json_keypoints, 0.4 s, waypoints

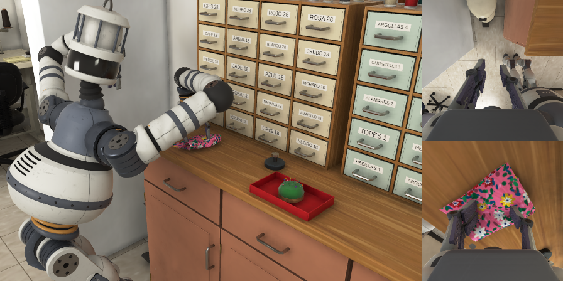R 423 -65 884, 16 -8 -98, 86 -48 18, 70. L 319 300 1030, 0 0 -100, 0 -100 0, 30. Camera -454 -1087 1462, 62 67 -40, 73 -68 0
{"right": {"points": [403.5, -55.5, 1001.9, 384.1, -43.0, 875.8, 461.4, -86.6, 891.8]}, "left": {"points": [318.8, 299.6, 1150.5, 319.1, 274.8, 1030.5, 319.1, 324.6, 1030.5]}}

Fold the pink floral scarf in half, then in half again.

{"right": {"points": [413.5, -61.0, 999.3, 388.2, -45.5, 871.6, 478.8, -96.6, 891.2]}, "left": {"points": [319.3, 299.5, 1150.3, 319.4, 274.8, 1030.3, 319.4, 324.6, 1030.3]}}
